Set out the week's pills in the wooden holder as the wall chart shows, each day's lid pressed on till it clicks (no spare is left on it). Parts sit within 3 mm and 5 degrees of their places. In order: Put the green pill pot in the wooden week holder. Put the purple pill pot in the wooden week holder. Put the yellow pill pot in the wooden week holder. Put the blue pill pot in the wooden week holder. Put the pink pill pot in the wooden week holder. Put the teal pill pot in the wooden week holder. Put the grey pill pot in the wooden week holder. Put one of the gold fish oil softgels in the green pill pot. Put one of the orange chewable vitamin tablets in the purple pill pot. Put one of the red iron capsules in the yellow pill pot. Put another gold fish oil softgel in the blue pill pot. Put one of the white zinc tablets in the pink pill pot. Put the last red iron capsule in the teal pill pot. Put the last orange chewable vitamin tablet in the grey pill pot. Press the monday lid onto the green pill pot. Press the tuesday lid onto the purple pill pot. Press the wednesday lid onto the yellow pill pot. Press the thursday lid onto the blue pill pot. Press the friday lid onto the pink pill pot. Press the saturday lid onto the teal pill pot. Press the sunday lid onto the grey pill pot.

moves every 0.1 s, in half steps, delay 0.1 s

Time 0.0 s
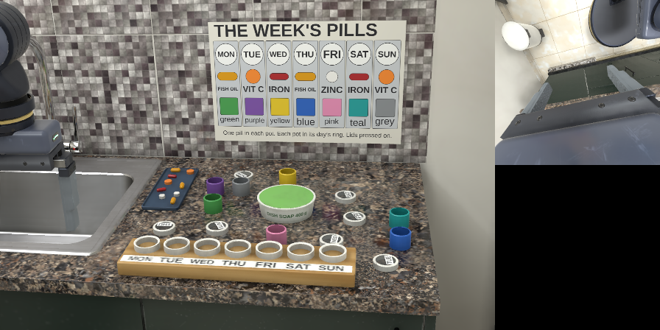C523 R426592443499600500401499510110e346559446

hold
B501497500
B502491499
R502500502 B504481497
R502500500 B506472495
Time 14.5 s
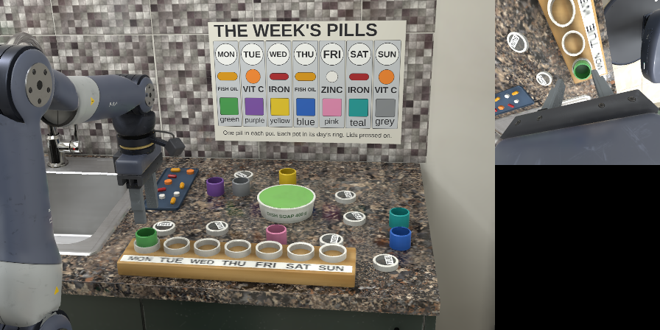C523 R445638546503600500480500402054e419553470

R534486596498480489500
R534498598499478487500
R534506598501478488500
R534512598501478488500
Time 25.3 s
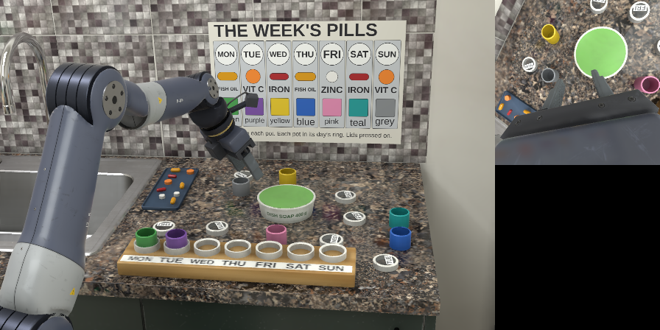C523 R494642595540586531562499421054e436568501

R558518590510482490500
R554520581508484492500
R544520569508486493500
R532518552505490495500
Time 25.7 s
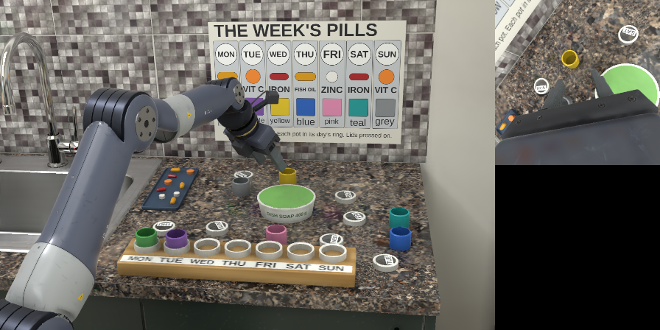C523 R506646614541582541571500430054e444582514

R521514535505494497500
R512510521
R505504507502498498500
hold
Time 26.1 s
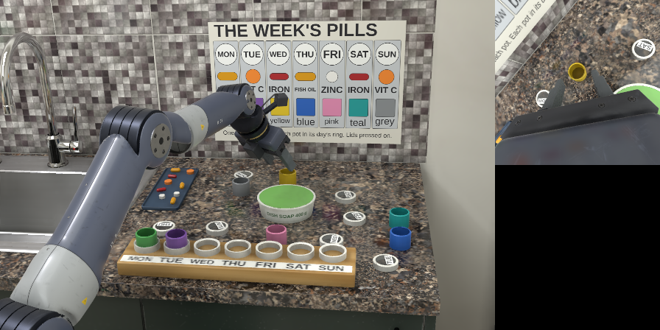C523 R510650621540580544574500433054e449592521

hold
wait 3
R498496498
hold
hold
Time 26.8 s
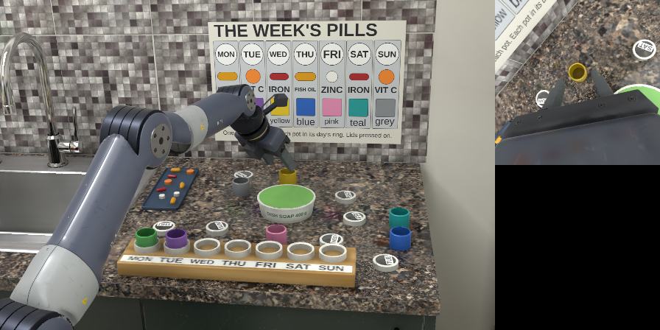C523 R510649621540580545574500433054e449592520

hold
R505512505
R512526513
R515532516
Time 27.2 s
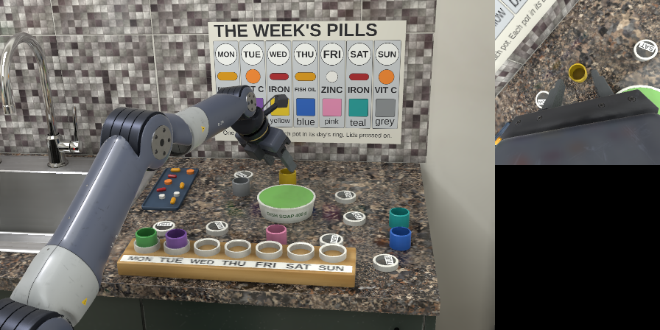C523 R511651622540580544574500433054e449593521

R513528513
R512520511
R508514508
hold
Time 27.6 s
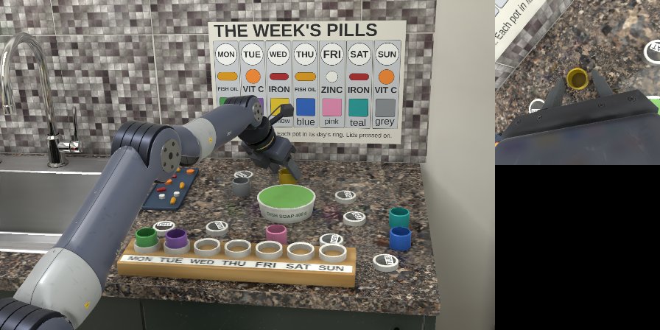C523 R514657626540580544574500433054e451600525

hold
R500498498
hold
hold
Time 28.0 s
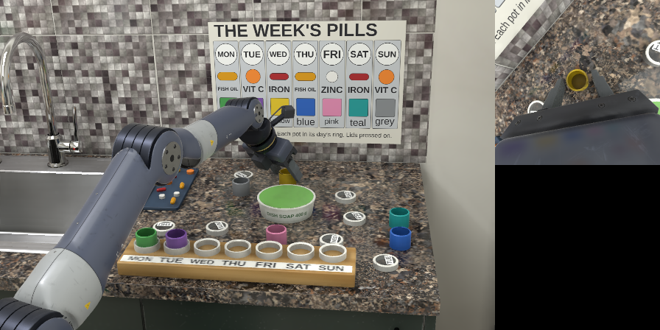C523 R514658626540580545574500433054e452601525

hold
R498498500500500500474
hold
hold
hold
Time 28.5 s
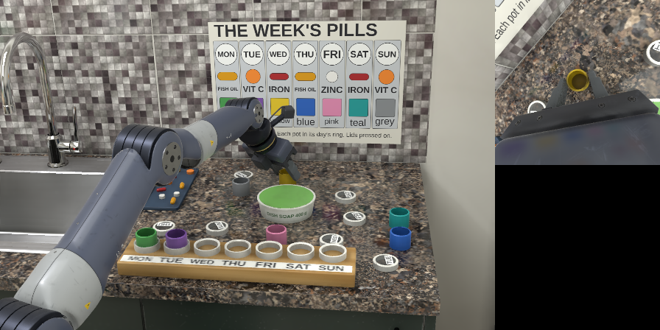C523 R514658626540580544574500433040e452602525

hold
hold
R499488496
R499474496
R495460485500502500500
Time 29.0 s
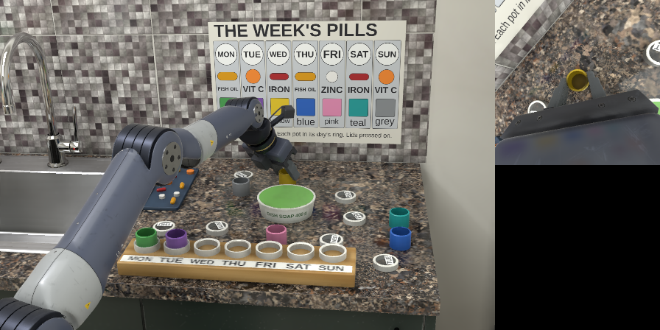C523 R514657626540580545574500433039e452601525

R486452468500506500500
R475446447500508500500
R463448424500510500500
R458454411500512500500
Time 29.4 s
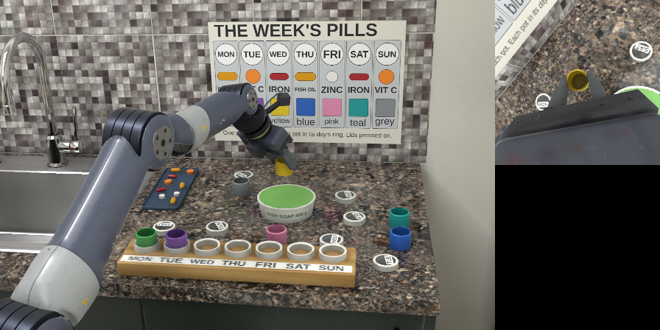C523 R511648620542580543572500430039e448590520

R457462407500512502500
R457470407498512502500
R455474404498512502500
R452478401498512502500
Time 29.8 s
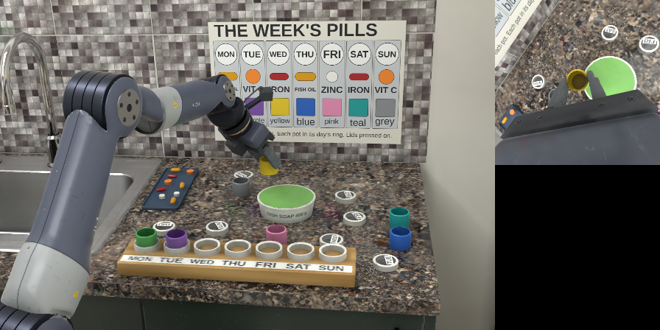C523 R501638597546580539565500424039e437567499

R452480401500514500500
R456486402500514500500
R454488400498514502500
R454492402498512502500
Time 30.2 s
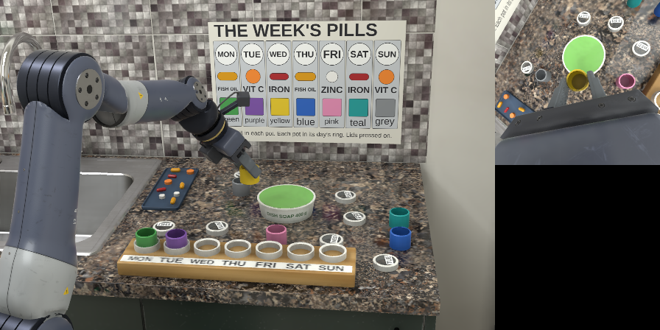C523 R492635578549579535558500418039e429559486

R455496404498512500500
R454500402500512500500
R454506402500512502500
R458512409500510502500
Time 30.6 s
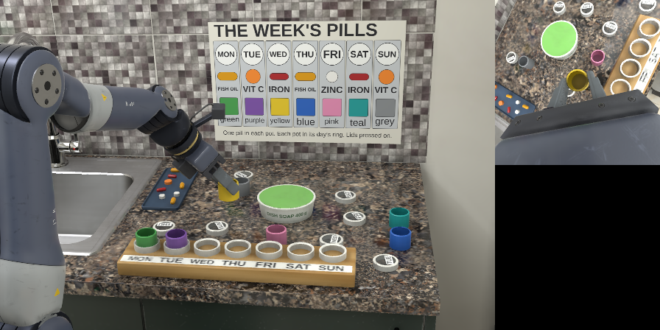C523 R482634557552579531550500414039e420553468

R465518425498508500500
R473520445498508500500
R483522464
R492516480
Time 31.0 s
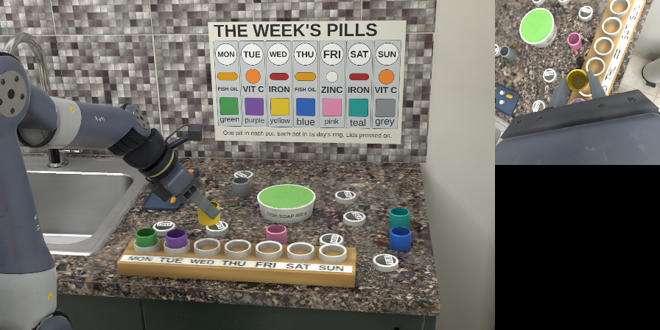C523 R474638540554579527545500410039e414551455

R498506491
hold
hold
hold
hold
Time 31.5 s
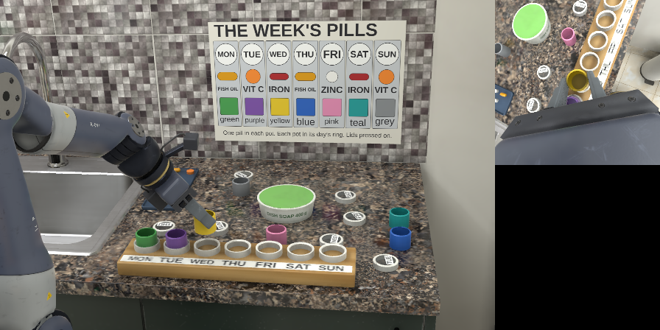C523 R473640537554580526544500410039e414551454

R502500500
R502500502
hold
R500500500
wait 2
R500510500
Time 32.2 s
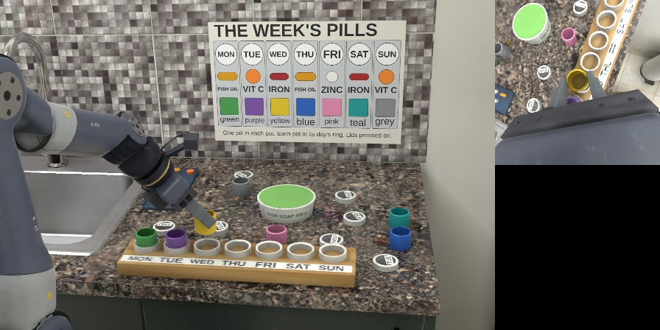C523 R473640538554580526544500410039e414551454

R500522498
R500528498
R500532498
R500532500
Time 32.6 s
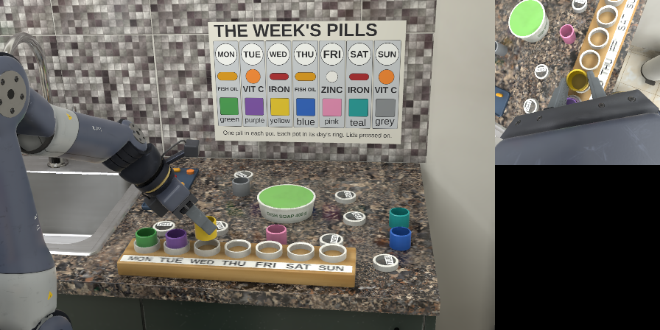C523 R473644537554580526544500410039e415551456

R500528500
R500522500
R502514500
hold
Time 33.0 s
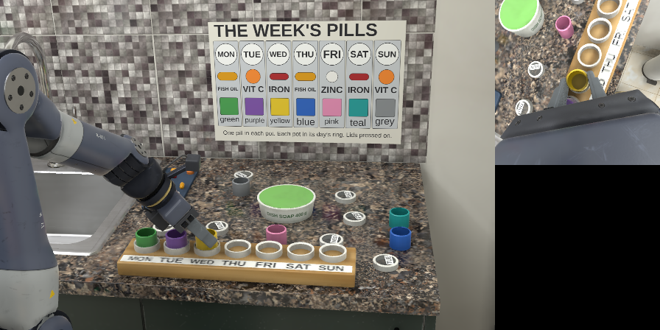C523 R473650537554580526544500410039e416552460

R500504498
hold
hold
R500504498500502502515
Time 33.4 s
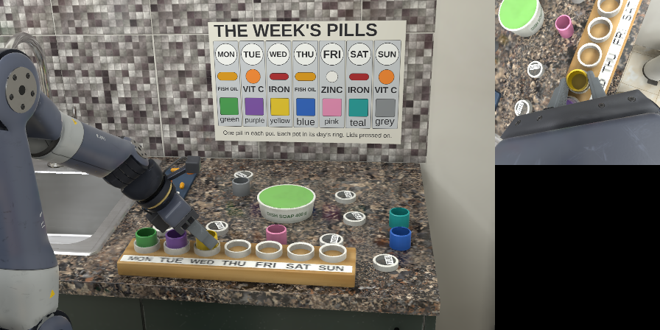C523 R473650538555579527544500410039e417552461

hold
hold
hold
R500490500
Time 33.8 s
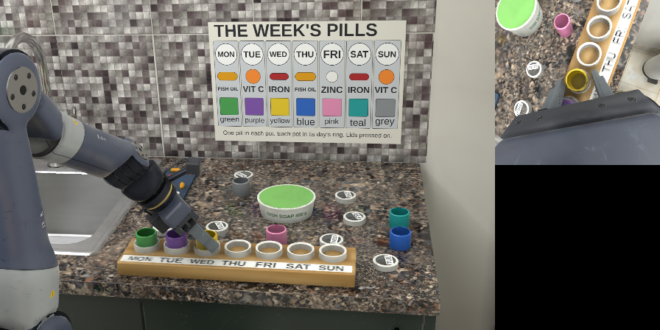C523 R473651537554580526543500410054e417552461

R500476500
R504458501
R510440500500500502500
R531438501497502503500
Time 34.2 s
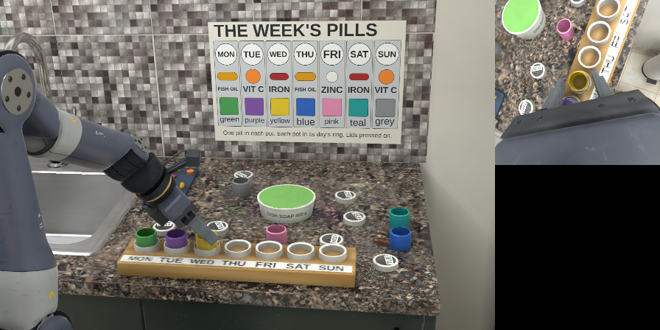C523 R473646538554580526543500410054e415551458

R562442505496502507500
R588458509496504509500
R600476510496504509500
R602492510496504507500
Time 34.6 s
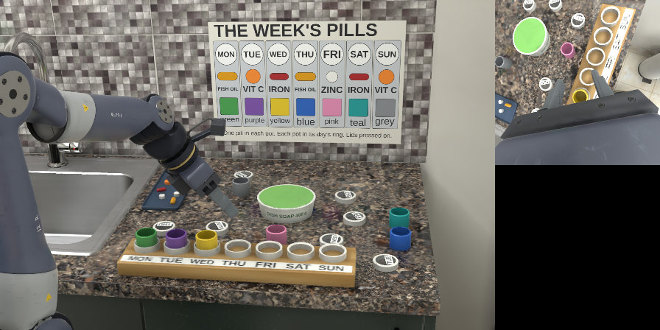C523 R485634539550583523542500409054e417551459

R605500509496506507500
R604506511496506509500
R604512511496504509500
R602516510496504509500
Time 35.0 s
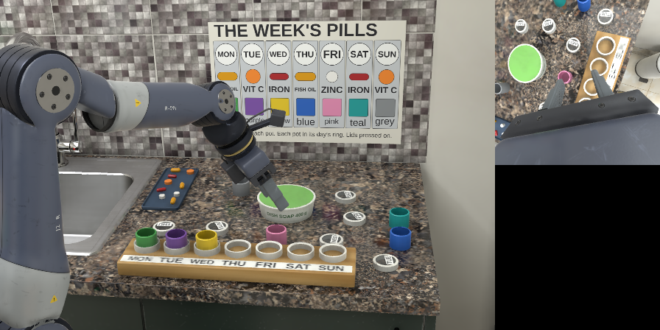C523 R508634541545588519538500408054e429554471

R603518508496506509500
R600520510496506509500
R600522510496504509500
R598526509496504507500
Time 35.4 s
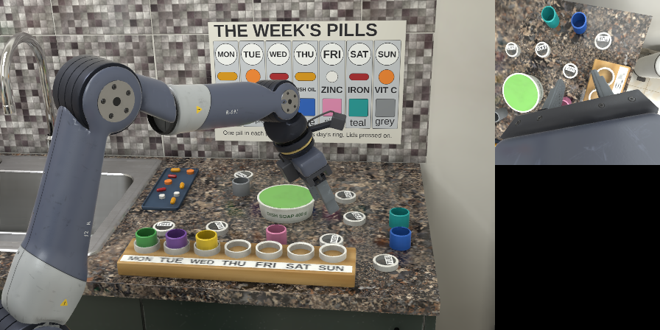C523 R530638544538592514535500406054e447563482

R596530509496504507500
R588530509498504508500
R576528506499504506500
R554522504499502504500
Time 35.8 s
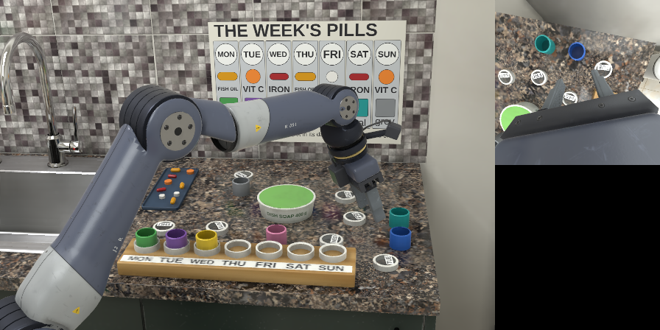C523 R554645546531595510532500405054e469581492

R538518504
R522510503500500500500
hold
hold
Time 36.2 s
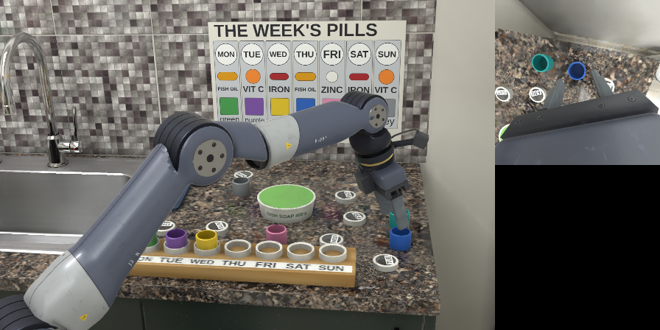C523 R561649547529595509531500405054e474588494

hold
hold
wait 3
R496496499
hold
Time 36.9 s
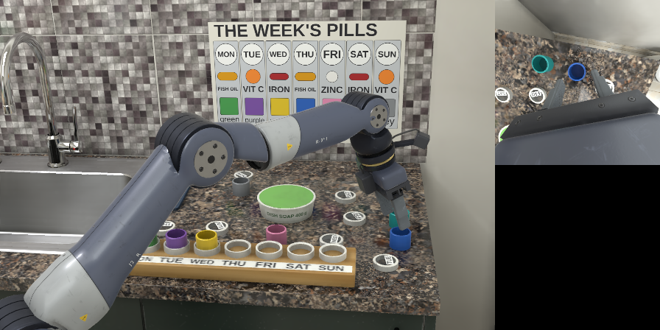C523 R561649547529595509531500405054e474588494

hold
hold
R504518501
R507536504
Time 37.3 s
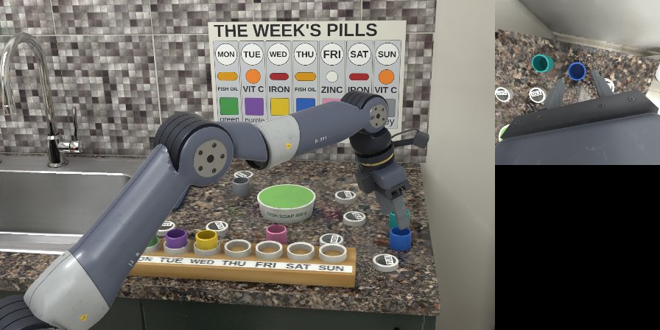C523 R561649547529595510531500405054e474588494

R509538504
R508530502
R506522501
R504516501
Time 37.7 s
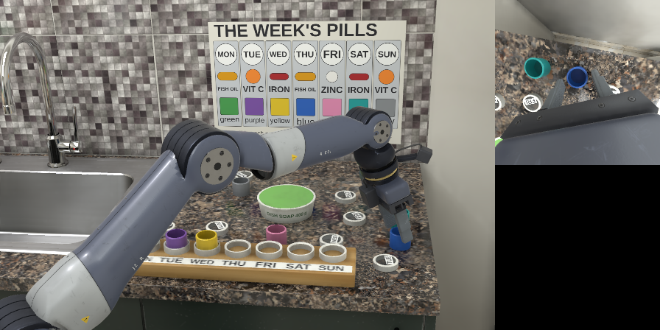C523 R563657548529595509531500405054e476591495

hold
R500500498
R498498498
hold
R498496500500500500474
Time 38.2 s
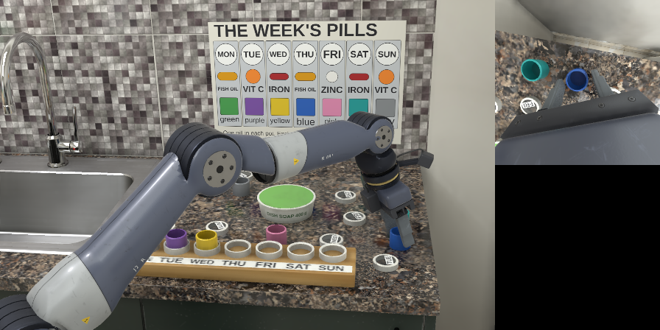C523 R564658548529595509531500405054e477592496

hold
hold
hold
hold
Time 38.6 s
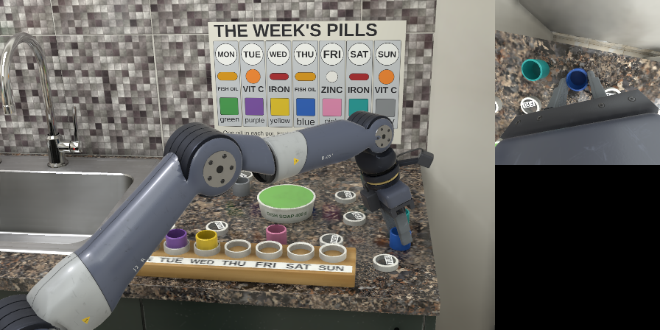C523 R564658548529595509531500405039e477593496

hold
hold
R498486498
R495470497
R479454495500502500500
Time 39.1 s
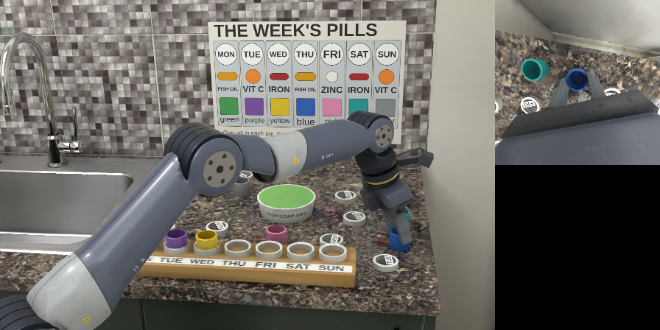C523 R563656548529595509531500405039e477592495

R460448493
R437448488
R419454486
R407460484500502500500
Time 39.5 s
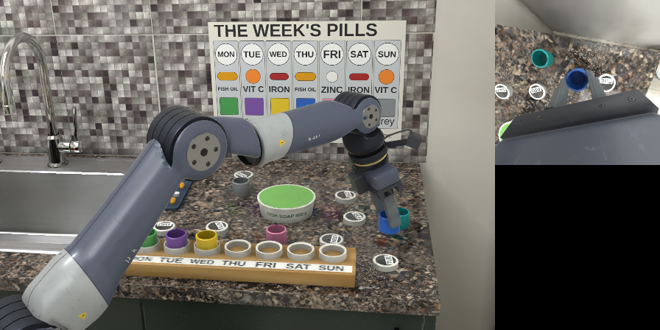C523 R556647547529595509530500405039e470583493

R405468483
R403474483
R403480483
R401484483500502502500
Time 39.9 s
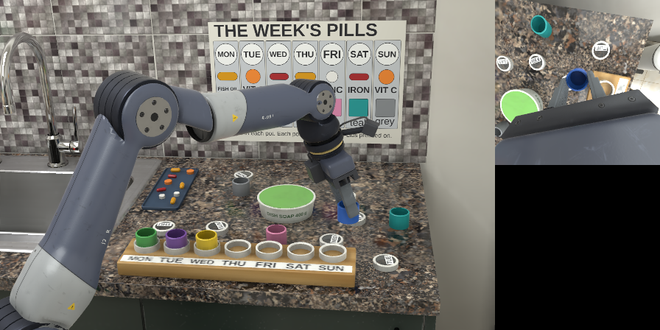C523 R535640544530595509529500404039e454567486

R403486483
R404490481
R401494483
R403498483500502500500
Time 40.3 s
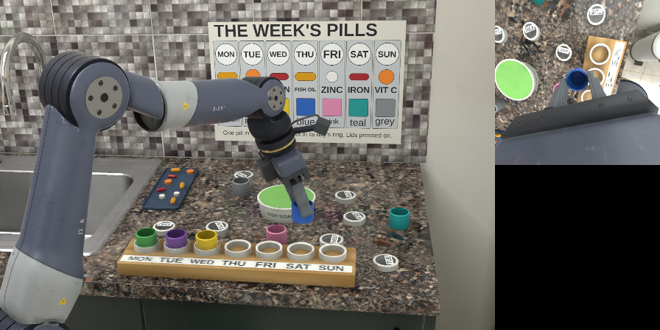C523 R511637539530595509529500404039e435557476

R403502483
R415506486
R433510487500500502500
R455512492
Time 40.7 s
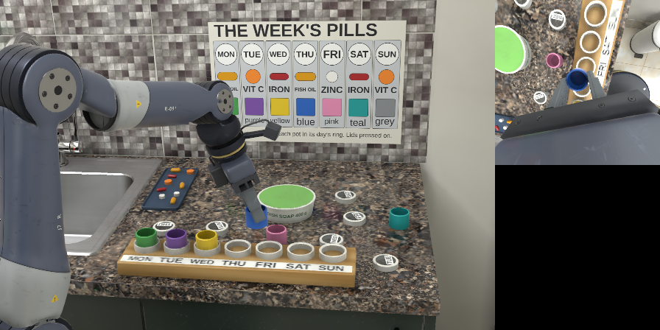C523 R493638536531595509528500404039e426554469

R468512495
R484506497
hold
R500500500
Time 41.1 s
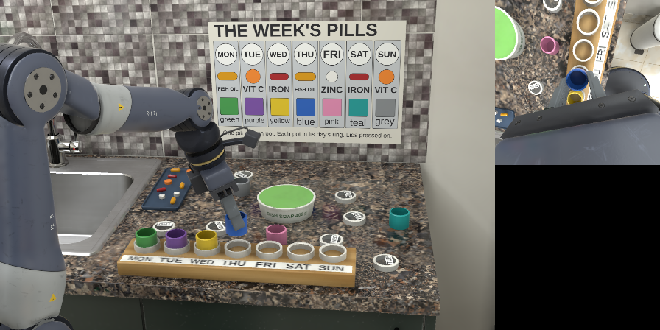C523 R486640535530595508528500404039e423553467

hold
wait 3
R502500498
hold
hold
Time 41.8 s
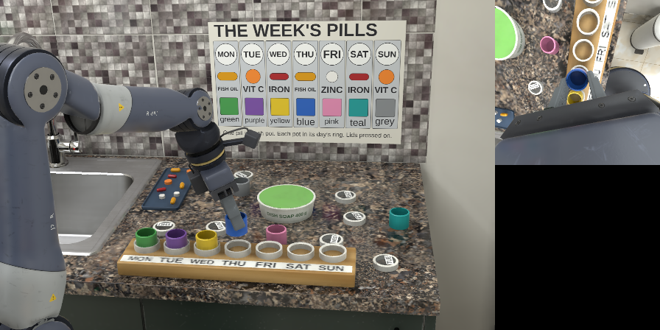C523 R486641535530595508528500404039e423553467

R500500500
hold
R500506500
R500516500
R500524500
R500530500
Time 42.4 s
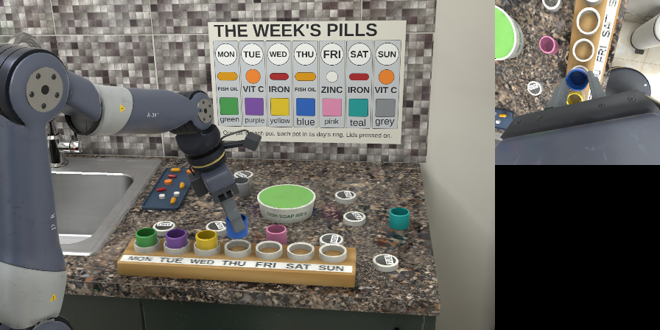C523 R486642535530595508528500404039e424553467

R500532500
R500530500
R498524498
R500518498
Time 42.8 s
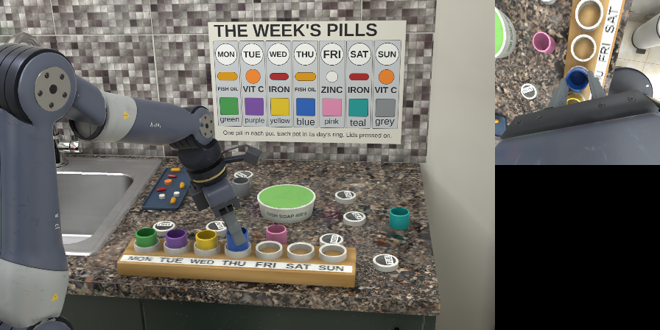C523 R486649535530595508528500404039e425554470

R500510500
hold
hold
R500508500500500502516
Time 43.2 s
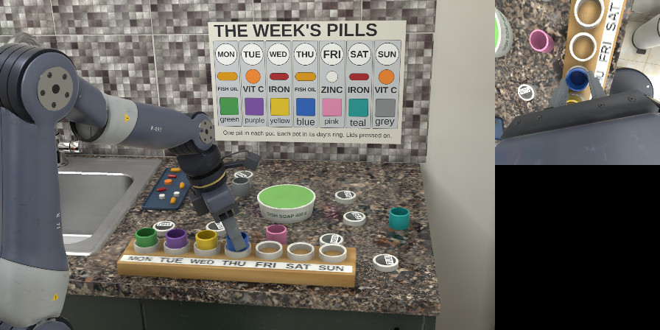C523 R486651535530595508528500404039e426554471

hold
hold
R500498498
R500490498
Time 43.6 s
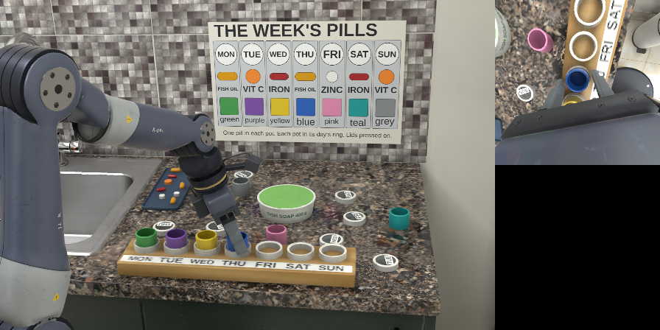C523 R486652535529595508528500404055e426554471

R500478498
R500466500
R502460502
R517468516498502508500
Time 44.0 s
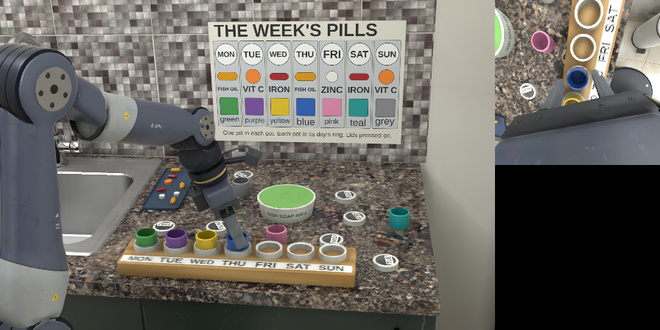C523 R486648535529595508528500404055e425553469

R539480539496506518500
R553494557495506523500
R558508562494506527500
R555516557494506527500
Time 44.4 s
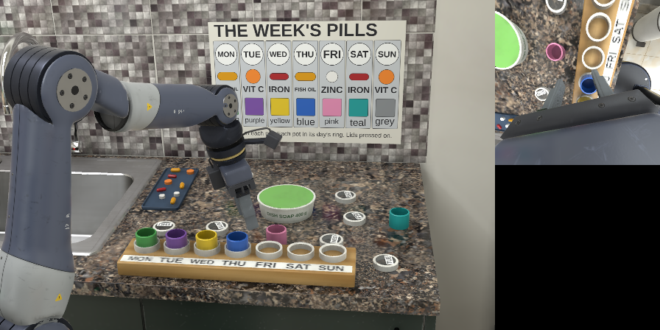C523 R493643543519598505525500403055e433557478

R545522549495504521500
R534522534497504514500
R520518521498502510500
R512512511
